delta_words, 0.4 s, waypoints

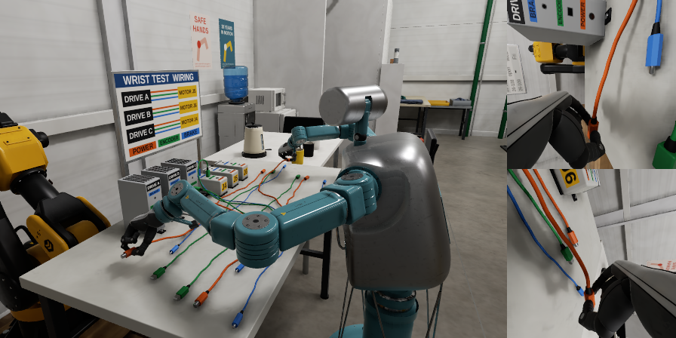R 182 468 1637, 32 82 48, -80 -4 60, 5, tips 17 32 107, 18 60 108, 7 45 63. L -347 474 760, -40 71 -58, 82 0 -57, 6, tips 18 -32 107, 18 -60 108, 7 -45 63. Base. Camera 530, 0 30 95, 100 2 0

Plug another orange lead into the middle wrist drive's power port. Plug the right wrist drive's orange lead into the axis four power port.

R left 64 up 56 near 125 tipnear 16 cw 5 tipleft 17 close 5t502519489i504482488m500500500 L right 57 up 50 away 68 cw 21 tipright 1 close 6t501482489i504518488m500500500 B500500500
